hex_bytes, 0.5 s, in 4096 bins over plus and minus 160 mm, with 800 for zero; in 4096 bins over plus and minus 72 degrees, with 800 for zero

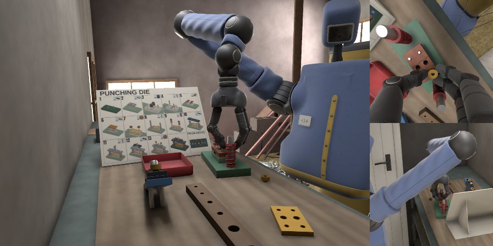R 132 189 780, 1 100 -1, 88 -1 -48, 14, tips 0 -19 176, 15 19 178, -15 16 178. Camera 281, 0 15 99, 100 3 0

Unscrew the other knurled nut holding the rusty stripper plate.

7E0816800802803249FFF80090777A8007397A880073A7AB
